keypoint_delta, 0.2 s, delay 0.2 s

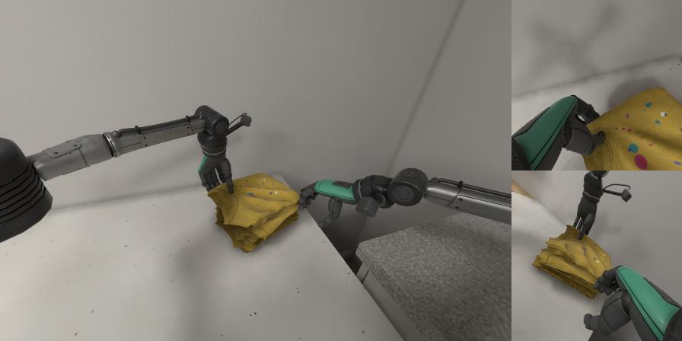R 151 368 370, -26 96 10, -60 -24 76, 50, tips 15 15 124, 21 79 125, 4 80 125, -12 81 121, -28 82 109. L -79 355 459, 34 90 -25, 57 -41 -71, 9, tips 16 -36 123, 21 -59 125, 4 -62 125, -13 -58 122, -27 -59 109. Base. Head -2 22. Camera 1271, 0 53 85, 100 -1 0

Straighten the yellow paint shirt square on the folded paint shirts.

R500500500497499504503501497t500500500i500500500m500500500r500500500l500500500 L495498506495503507506496494t500488497i500506499m500503499r500502500l500501500 B500500500
